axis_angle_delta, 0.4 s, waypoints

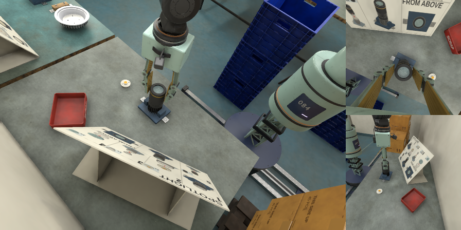R 704 -497 132, 0 0 -100, 31 -95 0, 68. Base. Camera 1057 -246 678, -49 -23 -84, -66 73 19

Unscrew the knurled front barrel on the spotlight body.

position: 0.0 0.0 0.0; rotation: 0.01 0.04 -1.00 0.1; gripper: 2.9
